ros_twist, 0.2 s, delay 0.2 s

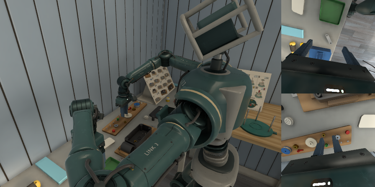R 492 -37 950, 1 0 -100, -8 100 0, 27. L 328 366 1029, 0 0 -100, -100 -1 0, 99. Base. Camera -48 632 1494, 48 -76 -43, -84 -54 1

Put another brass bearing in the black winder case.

right_twist: {linear: {x: 0.025, y: -0.016, z: -0.055}, angular: {x: 0.00, y: 0.00, z: 0.00}}
right_gripper: {position: 0.027}
left_twist: {linear: {x: 0.000, y: 0.000, z: 0.000}, angular: {x: 0.00, y: 0.00, z: 0.00}}
left_gripper: {position: 0.099}
cmd_vel: {linear: {x: 0.000, y: 0.000}, angular: {z: 0.00}}
